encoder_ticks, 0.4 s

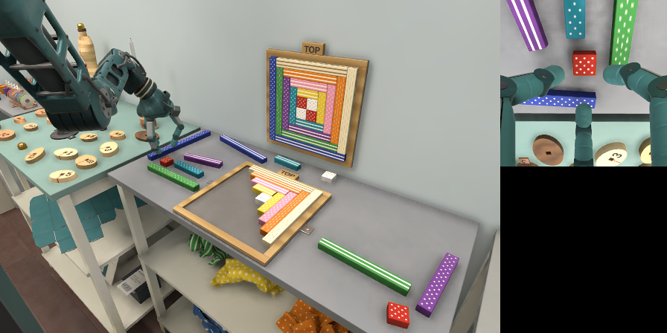R joints -74 27 72 -39 -88 -107, 273 432 67, 1 -1 -100, -100 2 -1, 45, tips 0 -30 152, 27 15 152, -27 15 153. Torso joints 743. Base. Camera 216 -421 472, 31 80 -52, 93 -38 -3
1202,2359,2865,1605,1045,828,45,0,-30,152,27,15,152,-27,15,153,743,0,0,2048

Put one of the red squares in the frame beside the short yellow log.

1202,2359,2874,1605,1038,823,44,0,-31,152,27,15,152,-27,16,152,708,0,0,2048
